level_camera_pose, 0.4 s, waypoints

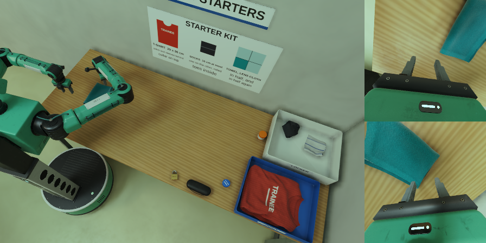R -549 1386 1103, -12 99 6, -41 -10 91, 51. L -765 1337 963, -1 100 1, 99 1 -16, 51. Base. Camera 2303, 2 88 48, 100 -3 0
R363846526488599506459490591051 L309834491499600501599501484051 B500500500

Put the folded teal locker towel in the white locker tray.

R360849526492600502482496598054 L296832494500600499600500491057
